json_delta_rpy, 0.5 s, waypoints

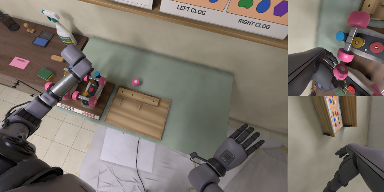R 444 -255 299, 75 -49 -44, 58 16 80, 96, tips 15 -12 123, 26 105 124, 5 106 125, -16 106 122, -40 102 103. L 348 575 172, -50 49 -72, -84 -8 53, 55, tips 15 -12 124, 24 -82 125, 5 -82 125, -11 -40 66, -27 -38 59. Base. Head 33 69. Camera 207 30 869, 30 20 -93, 54 -84 0

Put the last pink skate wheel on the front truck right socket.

{"right": {"position": {"x": 0.0, "y": 0.1, "z": 0.0}, "thumb": {"thumb_x": 0.0, "thumb_y": 0.1, "thumb_z": 0.0}, "index": {"index_x": 0.0, "index_y": -0.1, "index_z": 0.0}, "middle": {"middle_x": 0.0, "middle_y": -0.1, "middle_z": 0.0}, "ring": {"ring_x": 0.0, "ring_y": -0.1, "ring_z": 0.0}}, "left": {"position": {"x": 39.3, "y": -61.6, "z": 35.8}, "rotation": {"roll": 2.4, "pitch": -5.6, "yaw": -10.1}, "thumb": {"thumb_x": -0.1, "thumb_y": -0.2, "thumb_z": 0.0}, "index": {"index_x": -0.2, "index_y": 0.4, "index_z": 0.0}, "middle": {"middle_x": 0.0, "middle_y": -0.5, "middle_z": 0.0}, "ring": {"ring_x": -0.1, "ring_y": 0.0, "ring_z": 0.0}, "little": {"little_x": -0.2, "little_y": 0.5, "little_z": -0.6}}, "head": {"pan": -0.2, "tilt": -0.1}}
